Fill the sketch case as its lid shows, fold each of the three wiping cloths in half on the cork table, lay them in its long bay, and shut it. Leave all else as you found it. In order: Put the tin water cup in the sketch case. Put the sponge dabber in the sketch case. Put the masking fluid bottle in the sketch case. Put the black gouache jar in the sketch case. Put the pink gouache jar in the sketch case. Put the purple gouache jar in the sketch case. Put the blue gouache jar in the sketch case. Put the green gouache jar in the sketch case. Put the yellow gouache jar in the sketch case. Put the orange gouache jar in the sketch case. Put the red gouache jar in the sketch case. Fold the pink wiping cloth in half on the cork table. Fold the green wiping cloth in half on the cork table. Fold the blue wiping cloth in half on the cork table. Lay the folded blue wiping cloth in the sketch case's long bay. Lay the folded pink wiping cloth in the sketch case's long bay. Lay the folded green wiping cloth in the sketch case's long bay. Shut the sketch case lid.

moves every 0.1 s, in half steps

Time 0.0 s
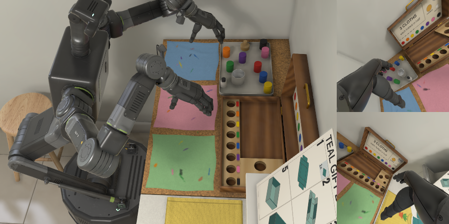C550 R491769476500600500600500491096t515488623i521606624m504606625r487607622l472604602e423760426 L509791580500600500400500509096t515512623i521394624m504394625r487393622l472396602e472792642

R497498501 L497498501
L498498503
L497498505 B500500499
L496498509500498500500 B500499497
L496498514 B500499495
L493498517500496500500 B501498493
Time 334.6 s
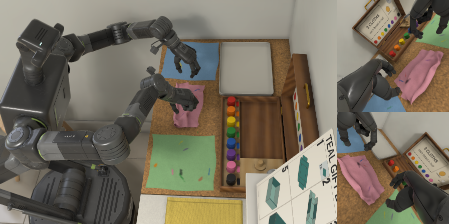C550 R483829525501600500595500532041t515519624i523575625m506575625r490541566l478539560e430769443 L487829574501600500411500545043t515482624i523424625m506424625r490460566l479461559e413818630

R481526511 L480526508500496500500
R477530514500502500500 L477530509498494499500
R475536517501502498500 L472536510498494499500
R472538517501504498500 L471538512500494500500
R474542519 L471540512500494500500
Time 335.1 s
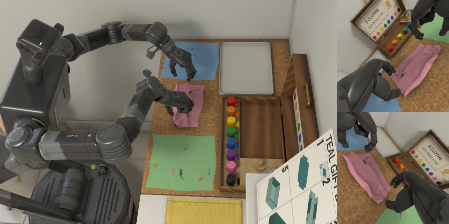C550 R478837529501600500595499530043t515518624i523576625m506576625r490541566l478539560e431773446 L481837577501600499409501541048t515485624i523422625m506422625r490460566l479461559e405820635

R476542515500504500500 L475542510500494500500
R483546511 L481544507
R491544503 L489544502
R497540501 L494540501
R498534499 L497534498
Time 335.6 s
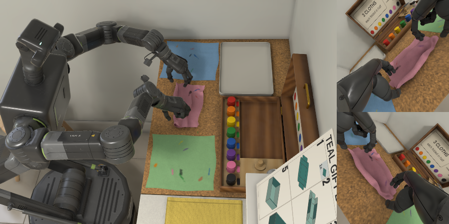C550 R474848531501600500596499528043t515518624i523576625m506576625r490541566l478539560e432778449 L478848579501600499408501538048t515485624i523422625m506422625r490460566l479461559e399822638

R498528499 L497528498
R497522498 L497522498
R497516498 L498516499
R498510499 L498510499
hold
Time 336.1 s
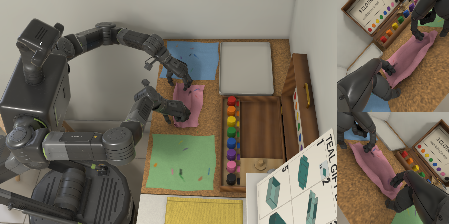C550 R474853531501600500596499528043t515518624i523576625m506576625r490541566l478539560e433782450 L478854579501600499408501538048t515485624i523422625m506422625r490460566l479461559e397824638

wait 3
L498498499
R498500499 L498500499
R498502499 L498502499
L498502499
R498502496 L498502499
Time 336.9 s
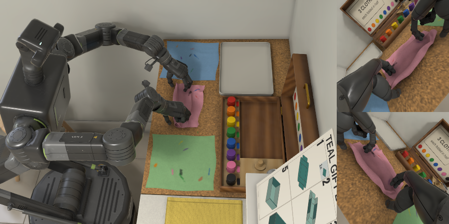C550 R474854531501600500596499528043t515518624i523576625m506576625r490541566l478539560e433782450 L478855579501600499408501538048t515485624i523422625m506422625r490460566l479461559e397824638

R498502496 L498502499
L499502497
R498502499 L499502497
L498502499
R498502499 L497502498
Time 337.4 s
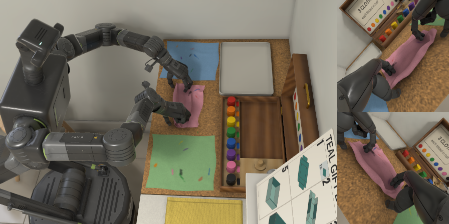C550 R474855531501600500596499528043t515518624i523576625m506576625r490541566l478539560e433783450 L478855579501600499408501538047t515485624i523422625m506422625r490460566l479461559e397824638

R498502499 L497504498
Li500499500
R498502499 Lm501499501
L498502499i501499500
R498502499
hold
R498502499 Lm500498501
Rm500501500 Li500498501
Ri501501501m500502501
Rt500504500i501498500m500498500 Lt500497500i500502500m500502500
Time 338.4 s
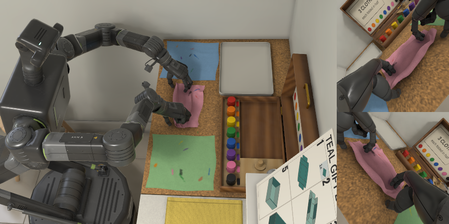C550 R475856531501600500596499528043t515518624i523576625m506576625r490541566l478539560e433783450 L478855579502600499408502538048t515485624i524422626m506422625r490460566l479461559e396825638

Rt500509500i500492500m500492500 Lt500491500i500508500m500508500
Rt500502500i500499500m500499500 Lt500488500i500512500m500512500
Rt501505500i499496500m500498500r500500499l501500499 Lt500498500i500502500m500501500
R494500498t501509498i499494499m500496499r500500497l501500497 Lt500494499i499505499m500503499r500500498l500500499
Rt501511498i499492499m500495499 Lt500498500i500506499m500504500r500500499l500501500
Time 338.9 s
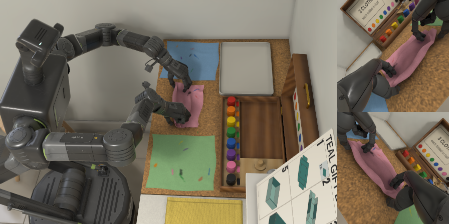C550 R475856531501600501596498528032t515525624i523573625m506572625r490541565l479539559e433783450 L478855579502600499408502538034t515477624i524427626m506429625r490460566l479461559e396825638

R497500498m500495499r500500497l501500497 L496502499i500506500m500504500
Rt500505499i500494499m500496499r500500497l501500498 Lt500497500m500504500r500500501l500500501
Rt500504499l500500498 Lm500501500
R497500498i500496500m500497500r500500497l500500498 Lt500493499i499504499m500504499r500500499l500499499
Rt500503500i500497500m500497500l500500498 L496502499t501489497i499507498m500505498r500500497l501500497
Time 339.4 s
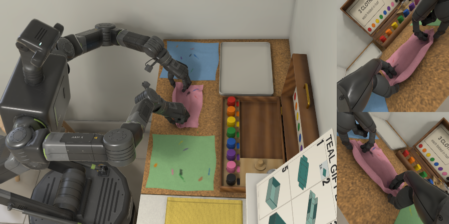C550 R474856531501600500596499528015t516535622i523565624m506565623r490541560l479539555e433783450 L478855579502600499408502538024t515471624i524431626m506434625r490460566l479461559e396825638

R498502499i500497500r500501497l500501498 Lm500506498l501500497
R498502499t500503500i500496499m500497500l500501498 Li499506499r500500497
Rt500502500r500501498l500501498 Lt500499500i500503500m500501500r500500497l501500498
Rt500499501i500497500m500499501 L498502499t500501501l500500498
R497500498t499497501i500498500r499501499l500501499 Lt499502501i500502500m500500501r500500497l500500498
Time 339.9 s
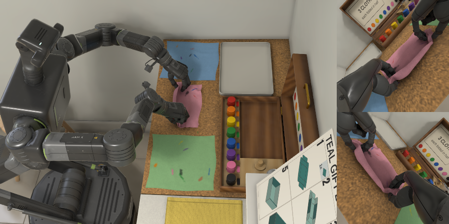C550 R475856531501600500596499528009t516538622i523562624m506562624r490542557l479541552e433783450 L478856579501600499408502538011t516463622i524436625m507439623r490460561l479461555e396825638

Rt499496501r499501501l500500501 Lt499503501i500501500l500499498
Ri500499500r500500502l500500502 Lm500500501r500499499
Rt500498501m500501500r500499503l501499503 Lt500503501l500499500
Rt500498501r500499504l501499503 Lm500499501r500499501l500500502
Rt500498501l501499503 Lt500502501r500500502
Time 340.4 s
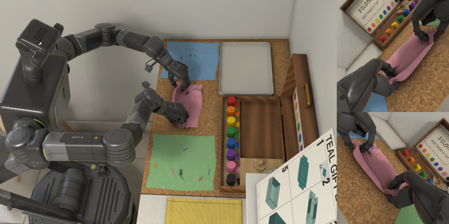C550 R475856531501600500596499528014t515533624i524562625m506562624r490541560l479540554e433783450 L478856579501600499408502538014t515467623i524437625m507439625r490459560l479460554e396825638

Rr500500503 Lr500500503l500501503
Rm500501501l500500502
Rt500503499i500498500m500499500 Lt500497500i500502500m500501500
Rt501508498i500496499m500497499r500500499l500500499 L496502499t501492498i499505499m500503499r500500499l501500499
Rt501510497i499494499m500496499r500500497l500500498 Lt501490497i499506499m500504498r500500497l501499498
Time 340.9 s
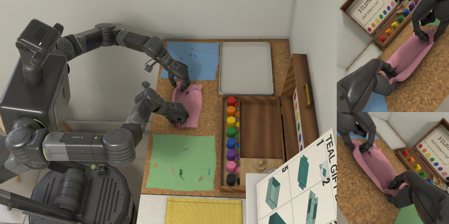C550 R475856531501600500596499528012t515535623i524562625m506562624r490541563l479540557e433783450 L478855579501600499408502538012t515465624i524437625m507439625r490459563l478461557e396825638

Rm500496499 L496500499t501491497m499504498
R497500498r500500497l501501498 Li499505499r500500497l500499498
Ri500496499m500498500r500501497l501501498 Lt500497499r500500497l500500498
Rt500502500l501501498 L497502501l500500498
Rr500501497l500501498 Li500504499m500503500r499499498l500499498
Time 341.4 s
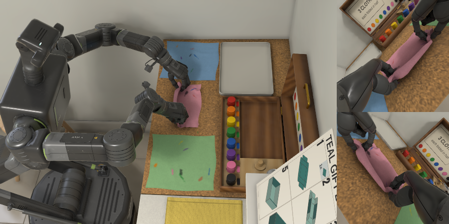C550 R474856531501600500596499528002t516541622i524558624m506558624r490542558l479541553e433783450 L478856579501600499408502538004t516459622i523440625m506441624r490459558l479459553e396825638

Rt500503499i499497499m500498499l500501498 L497500501t500497499l500499498
Ri499496499m500497499r500501498 Li500504499
Rt500503499 Lt500496499i499504499m500503499r500499499
Rl500500499 Li499504499
L497502501r500499499
Lm500503499r500499499
Li500504499
Rt500504499 L497500501
hold
Lt500495499i499504499m500504499
Rm500497499
Li499504499
R498496499 L497498501t500494498i499505499m500504498
R499492497 L500494500501498498500
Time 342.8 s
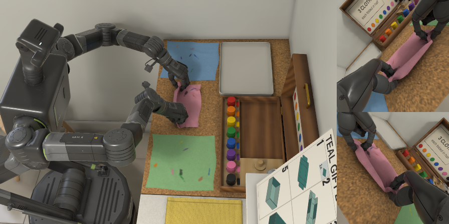C550 R474856531501600500596499528001t516542622i523557624m506558624r490543556l478541551e433783450 L478855579501600499408501538002t516459623i523442625m506443625r490457556l478459551e396825638

R501486498499500497500 L500488500m500505498
R501480498501500496500i500496499 L500480500501500496500
R501474498500500493500 L501474498501500496500
R501470498 L503470499500500493500
R502466497500500493500i499497499m500497499 L504464498500500493500i500504498
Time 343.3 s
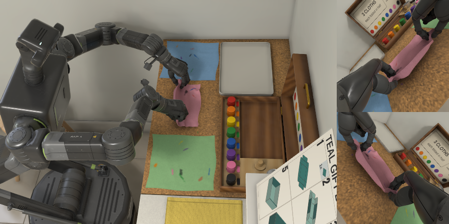C550 R475851531504600500596496528000t516541622i524556624m506557624r490543556l478541551e433781449 L479851579505600499407505538002t516459623i523443625m507443625r490457556l478459551e397824638

R504462498500500493500t500505498 L504460498501500491500
R504456498499498490500 L504456498501500491500
R504452498499498490500 L506454499499498490500i499504499
R507450497498500489500 L507450500499500490500
R507452497498500489500 L510452499500500488500
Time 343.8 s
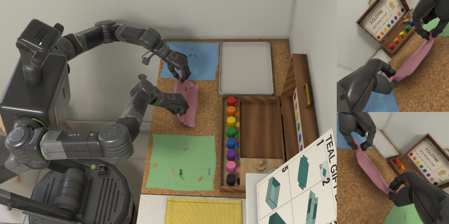C550 R477841531512599499595488529000t516541622i523556624m507556624r490543556l478541551e432775448 L481841579512599499408512537002t516459623i523443625m507443625r490457556l478459551e398821639

R509452497498500489500t500505499 L513452499500500488500
R512454496499500487500 L513454499499500487500
R515454495499500487500 L514454497499500487500
R515454495499500487500i499496499 L516452498499500487500
R515454495499500487500t500506498 L518454498499500487500
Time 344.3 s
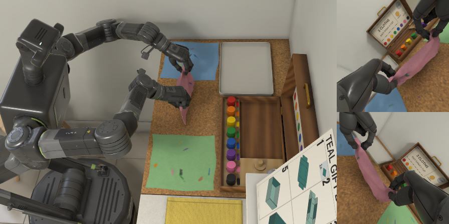C550 R481830531522598498593480529000t516542623i523556625m507556624r490543556l478541551e431770448 L485830579522598498410521537002t516459623i523443625m507443625r490457556l478459551e400820639

R518454495499500487500m499497499 L518454498499500487500
R516456494499500487500 L517456499499500487500
R518454495500500488500i500495499 L517454499499500487500
R518456495500500488500 L520456499500500488500
R523458494499500490500m500496499 L523458498499500490500
